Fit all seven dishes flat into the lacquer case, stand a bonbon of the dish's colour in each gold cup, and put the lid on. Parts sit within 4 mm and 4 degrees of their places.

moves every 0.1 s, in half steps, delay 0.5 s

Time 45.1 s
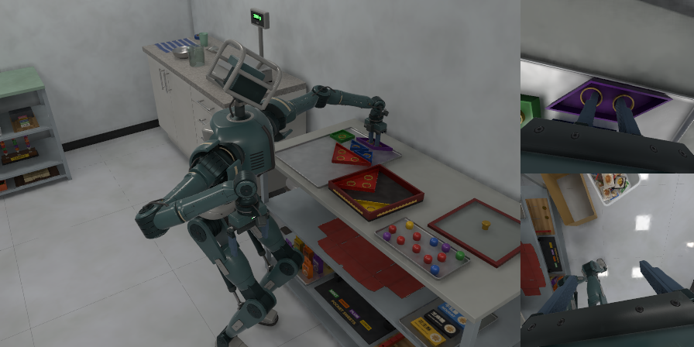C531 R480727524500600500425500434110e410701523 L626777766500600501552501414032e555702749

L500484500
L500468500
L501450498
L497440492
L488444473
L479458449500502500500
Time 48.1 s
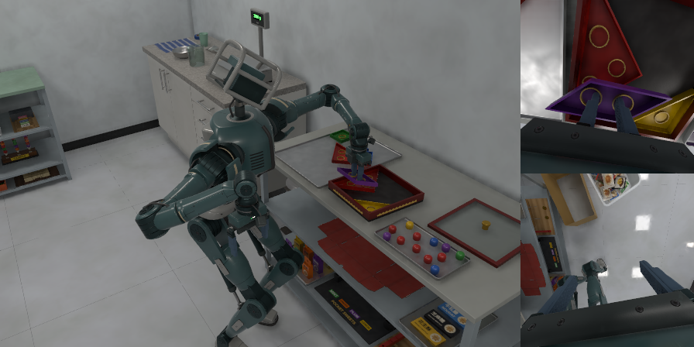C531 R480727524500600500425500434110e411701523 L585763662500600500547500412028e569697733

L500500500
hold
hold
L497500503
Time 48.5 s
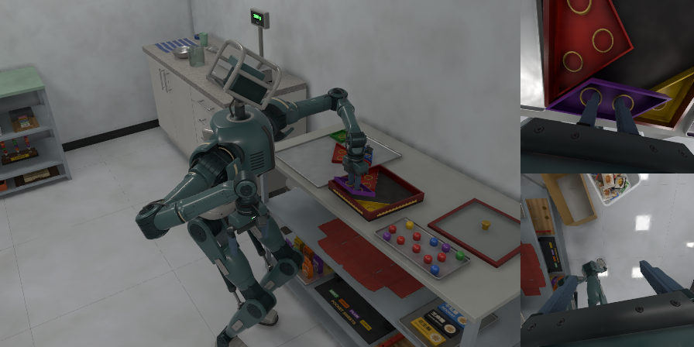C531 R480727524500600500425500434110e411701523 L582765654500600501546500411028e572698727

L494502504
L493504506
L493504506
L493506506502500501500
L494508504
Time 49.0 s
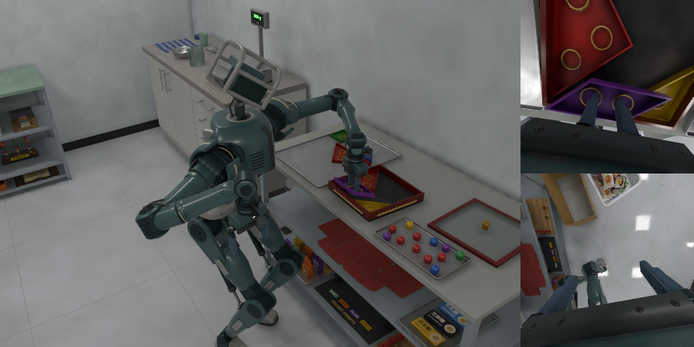C531 R480727524500600500425500434110e411702523 L581766653500600500546500411028e573698727

L497508503
L499510502
L500510500e500496500
L501510498
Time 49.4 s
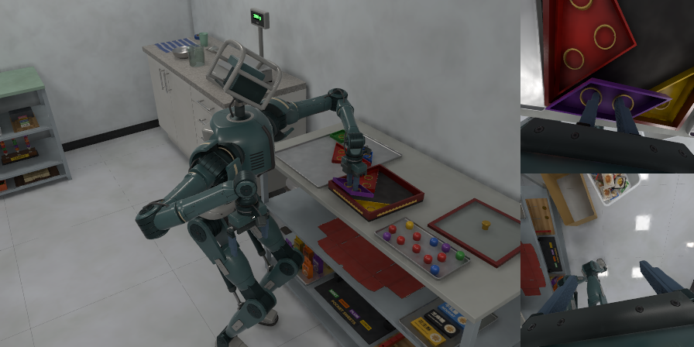C531 R480727524500600500425500434110e411702523 L580766654500600500546500411028e572698728

L501510498
L500512500
L499512502
L500510500
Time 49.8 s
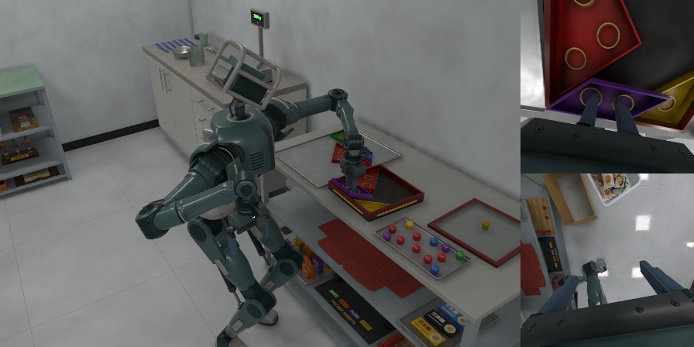C531 R480727524500600500425500434110e411702523 L579769655500600501546501411028e572698728

L500510500
L500510500
L497512501
L497512501
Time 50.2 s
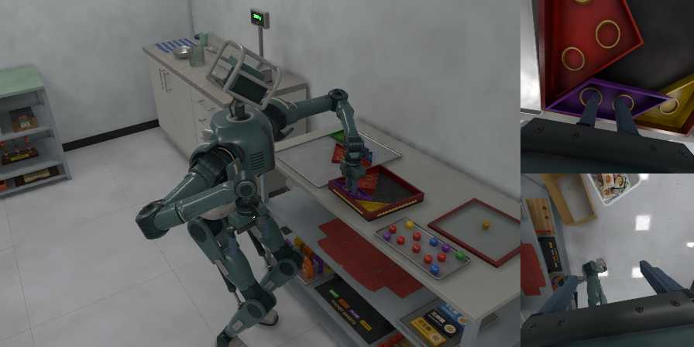C531 R480727524500600500425500434110e411702523 L579771655500600501546501411028e572699727

L498510499
L500510500
L500510500
L500508500
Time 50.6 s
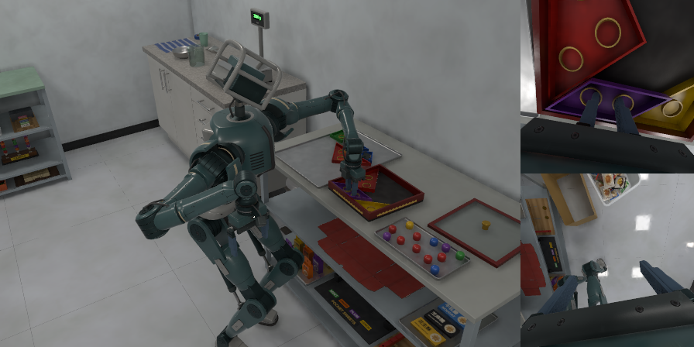C531 R480727524500600500425500434110e411702523 L579773655500600501546501411028e573700727

L500500500
hold
hold
hold
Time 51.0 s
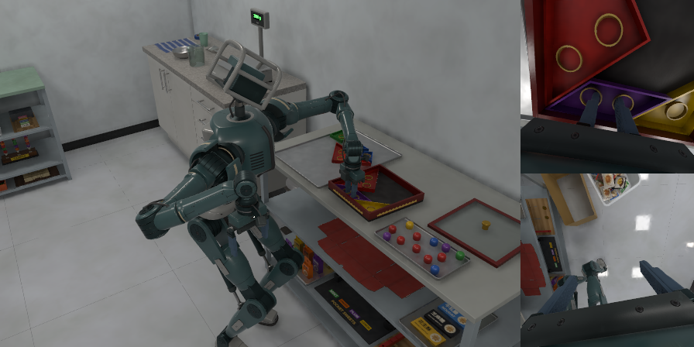C531 R480727524500600500425500434110e411702523 L579775655500600501546501411028e573700727

hold
hold
L500500500500500500510
L500500500500500500508
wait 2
L500492500
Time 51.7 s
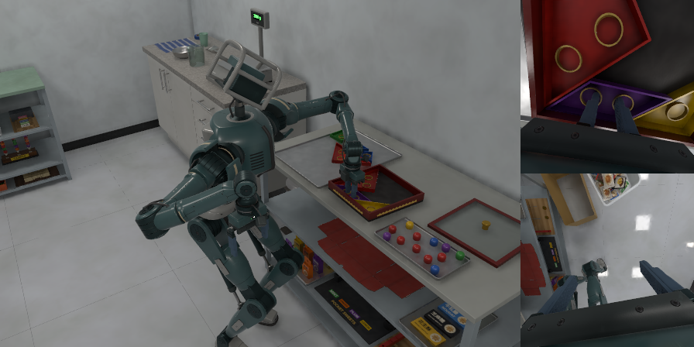C531 R480727524500600500425500434110e411702523 L579775655500600501546501411028e573701727

L500478500
L501460503
L501440507
L502438525500500500540
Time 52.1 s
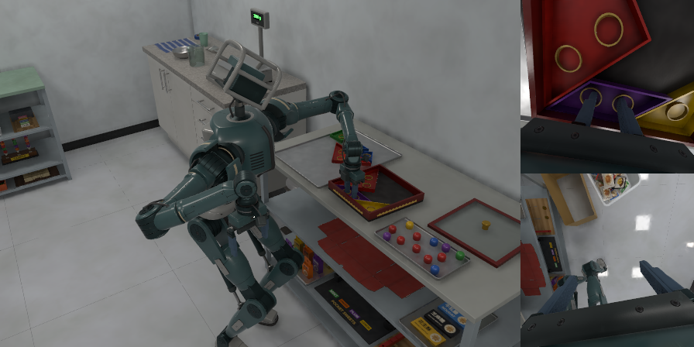C531 R480727524500600500425500434110e411702523 L579775655500600501546501411036e573701727

L505456553500500500540
L509480578500498500540
L512496597500498500536
L513504606500498500500
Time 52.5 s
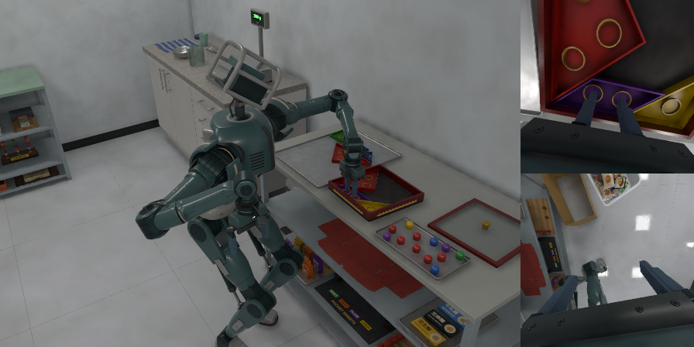C531 R480727524500600500425500434110e411702523 L579768655500600501546501411036e572698729

L514506609
L512506608500498500500
L512506608500496500500
L512506608
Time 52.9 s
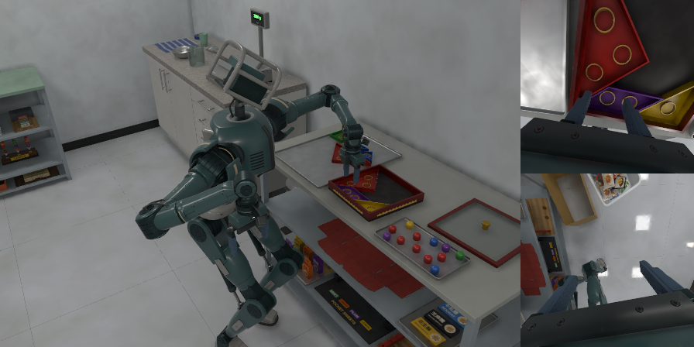C531 R480727524500600500425500433110e411702523 L581762670500600501547500412064e562698742

L514506609502498501500e422512538
L514506607502498501500e429514532
L514504607e434516526
L513506606501498498500e441506520
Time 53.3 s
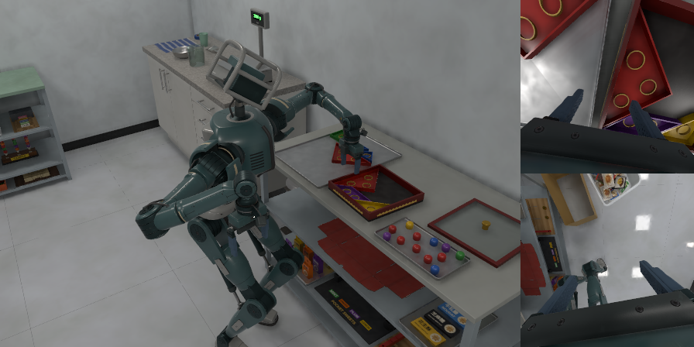C531 R480727524500600500425500434110e411702523 L583763692500600500548500412082e545700757

L512510603501496498500e444506517
L511514594e461506509
L511518579500498500500
L508518560
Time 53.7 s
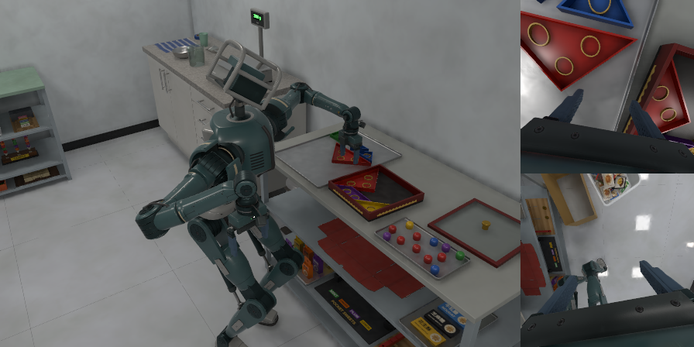C531 R480727524500600500425500434110e411702523 L586764712500600500549500413082e533702763

L503514538
L503506519
L501502507
L501502503
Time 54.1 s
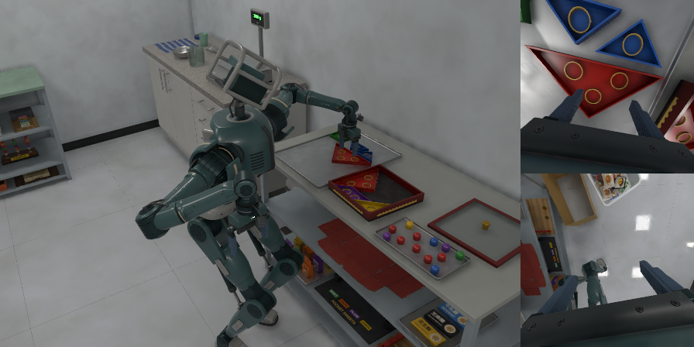C531 R480726524500600500425500434110e411701523 L589766734500600500551500414082e521704767

hold
hold
L503510499
L505522498502498501500
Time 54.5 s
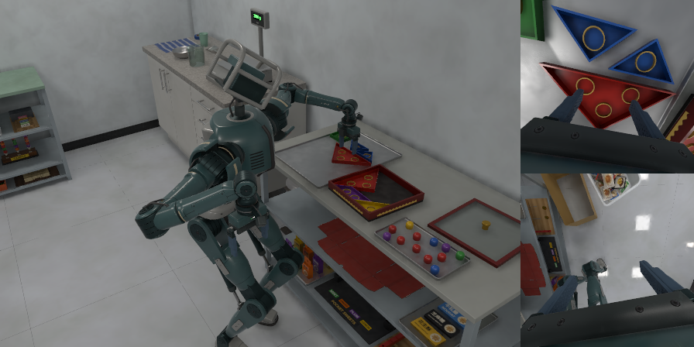C531 R480727524500600500425500434110e410701523 L589768740500600500551500414082e519704767

L505530498
L503530499
L502524501
L500518500
L500510500
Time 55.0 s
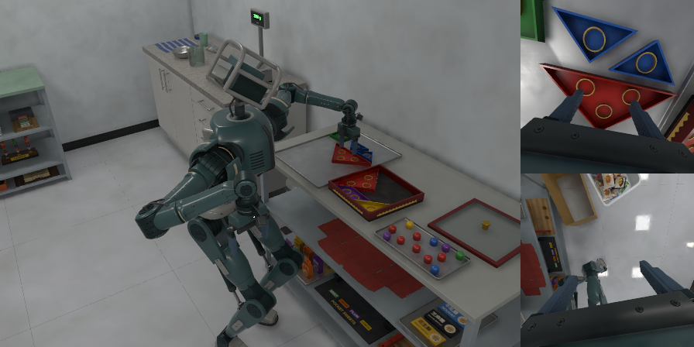C531 R479727524500600500425500434110e410701523 L590770740500600500551500414082e520703767

hold
hold
hold
L500500500500500500495
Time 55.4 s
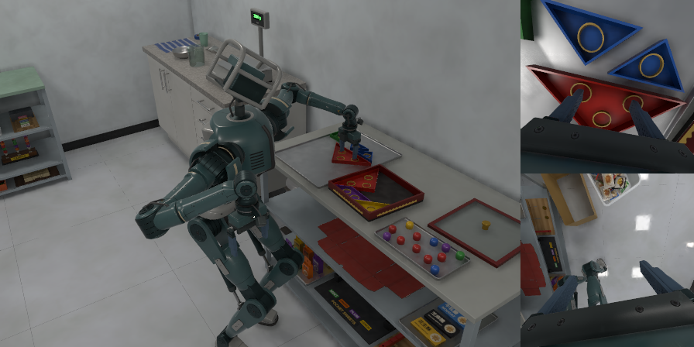C531 R480727524500600500425500434110e410701523 L590776740500600501552501415082e522703766

hold
L500500500500500500495
L500500500500500500495
hold
L500500500500500500495
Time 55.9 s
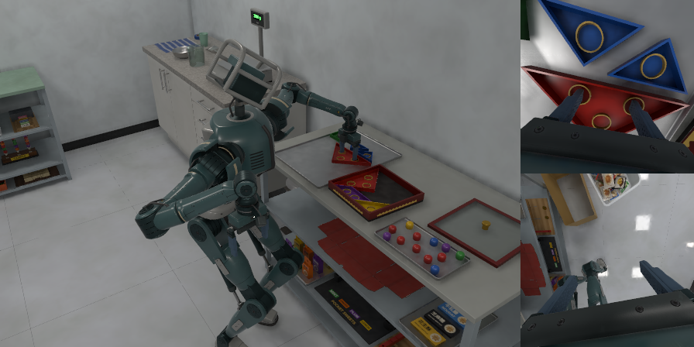C531 R480727524500600500425500434110e410701523 L590776740500600501552501415081e522703766

hold
L500500500500500500495
hold
L500500500500500500495
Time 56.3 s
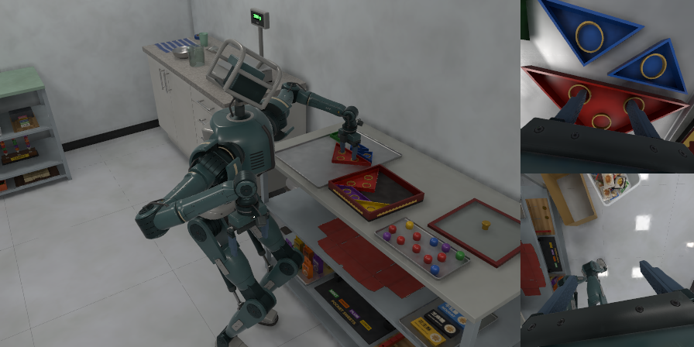C531 R480727524500600500425500434110e410701523 L590776740500600501552501415072e522703766

L500492500
L500476500500500500504
L501456498e493508501
L502440496
L508438482500502500500
L520450459
L535470430499502502500
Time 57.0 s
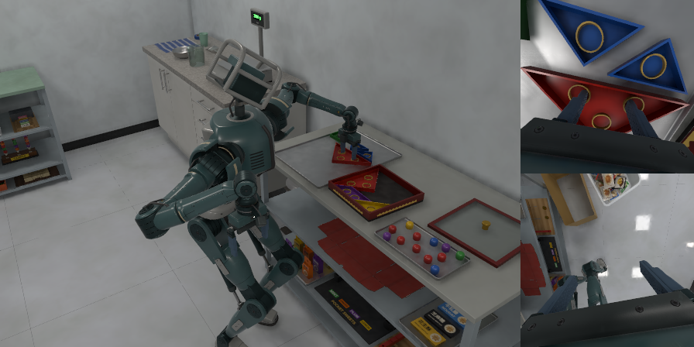C531 R480727524500600500425500434110e410701523 L590776740500600501552501415068e522703766

L546488409499502502500
L551496398500504500500
L554498397
L555498395498502499500
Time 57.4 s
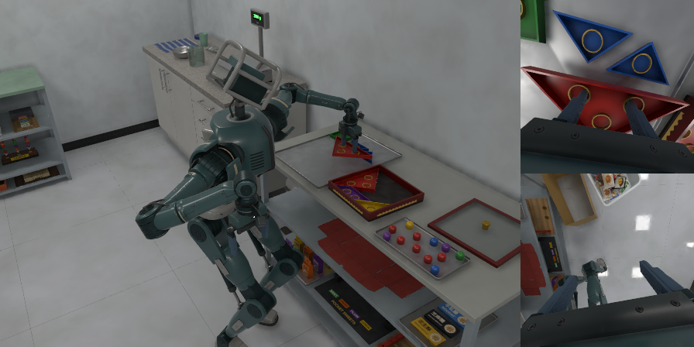C531 R480727524500600500425500433110e411702523 L591765739500600501552501414067e521704767

L552500396498502499500
L552498396498504499500
Re501500498 L552496396e580486428
L551500398500504500500e577484420
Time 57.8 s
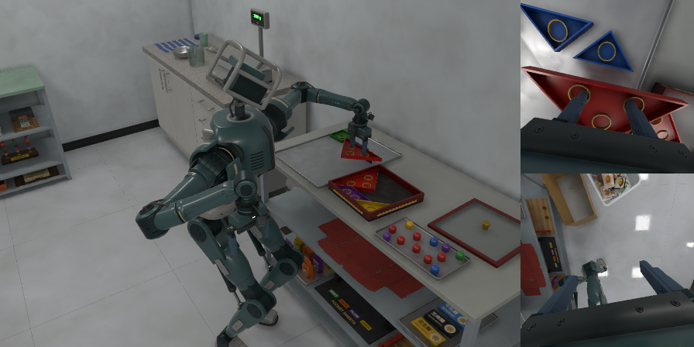C531 R480727524500600500425500434110e411702523 L601761719499600501550501413067e541700759

L553502399
L548508405
L539514421498502499500
L529516443
